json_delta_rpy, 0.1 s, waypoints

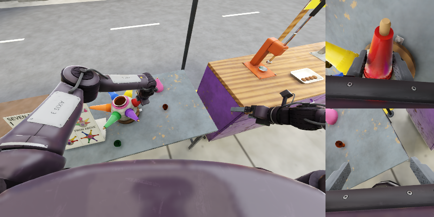R 397 -401 1089, 54 26 -80, -10 -92 -37, 110. L 611 165 909, 33 37 -87, -80 -39 -47, 46. Base. Head 0 57. Camera 126 -1 1559, 54 0 -84, 0 -100 0

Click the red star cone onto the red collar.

{"right": {"position": {"x": 0.1, "y": 0.7, "z": 0.1}}, "left": {"position": {"x": 0.6, "y": -2.8, "z": 2.2}, "rotation": {"roll": -0.5, "pitch": -0.1, "yaw": -0.1}, "grip": 0.60}, "head": {"pan": 0.2, "tilt": -0.1}}
